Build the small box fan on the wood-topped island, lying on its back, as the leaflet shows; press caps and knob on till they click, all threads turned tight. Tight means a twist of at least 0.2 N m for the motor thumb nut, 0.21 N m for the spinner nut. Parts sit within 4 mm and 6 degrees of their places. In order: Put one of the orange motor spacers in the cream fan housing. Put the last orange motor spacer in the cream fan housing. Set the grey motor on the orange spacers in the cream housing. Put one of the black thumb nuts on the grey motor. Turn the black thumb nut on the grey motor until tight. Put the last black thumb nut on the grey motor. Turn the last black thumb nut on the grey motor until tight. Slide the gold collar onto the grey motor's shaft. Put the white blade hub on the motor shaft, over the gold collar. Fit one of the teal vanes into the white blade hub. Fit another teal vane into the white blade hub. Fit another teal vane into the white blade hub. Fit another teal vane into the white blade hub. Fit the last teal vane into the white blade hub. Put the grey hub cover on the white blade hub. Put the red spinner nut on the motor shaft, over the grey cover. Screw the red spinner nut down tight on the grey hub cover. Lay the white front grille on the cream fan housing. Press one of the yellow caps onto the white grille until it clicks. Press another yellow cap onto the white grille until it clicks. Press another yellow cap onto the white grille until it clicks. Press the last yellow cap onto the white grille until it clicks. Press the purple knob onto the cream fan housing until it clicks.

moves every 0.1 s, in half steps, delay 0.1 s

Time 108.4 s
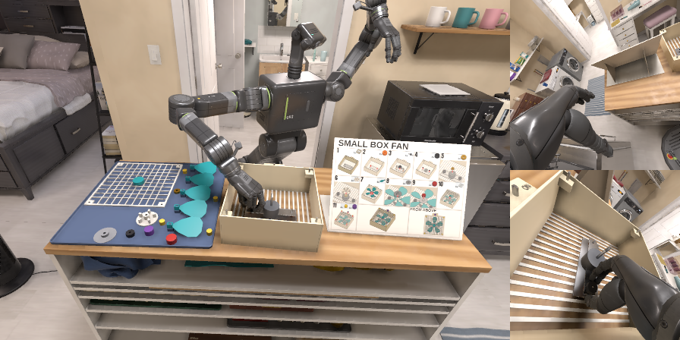C533 R501652426500600500593500463030t515524625i523569626m507569625r490540566l479539559e433595497 L626550540500600500460500592096t515512623i521394624m504394625r487393622l472396602e645541625

hold
hold
R496502502
hold
R496504502
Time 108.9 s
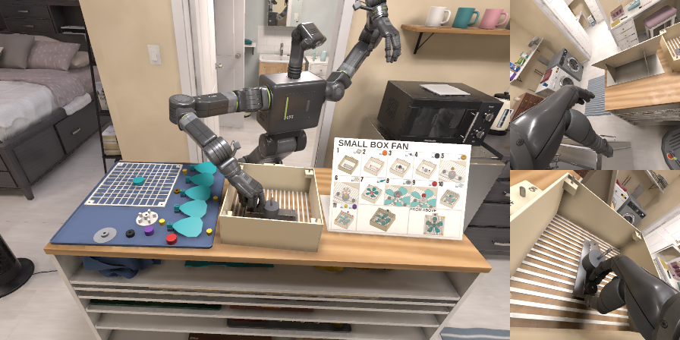C533 R502651426500600500593500465030t515524625i523569626m507569625r490540566l479539559e433595496 L626550540500600500460500592096t515512623i521394624m504394625r487393622l472396602e645541625

R496504502
R496502502
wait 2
Rt500505500i500495500m500496500
Rt500507500i500494500m500495500
Ri500493500m500495500
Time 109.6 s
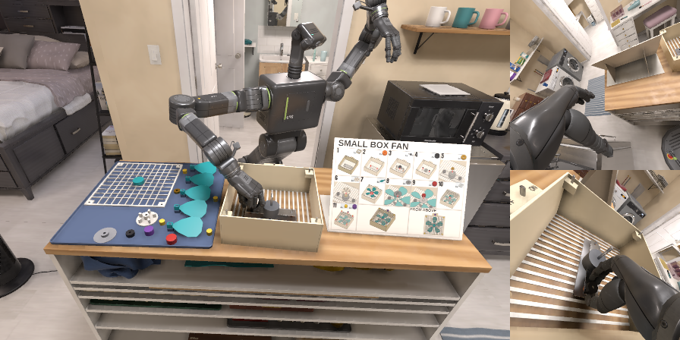C533 R501652426501600500593499464025t515527625i523567626m507566625r490540566l479539559e433596496 L626550540500600500460500592096t515512623i521394624m504394625r487393622l472396602e645541625

R496500502t500506500i500493500m500494500
Rt500503499i500497499m500498499
R496502502t501508497i499496498m499497498r500500498l500500499
Rt501509497i499496498m499496498r500500497l501500497
Rt501508498
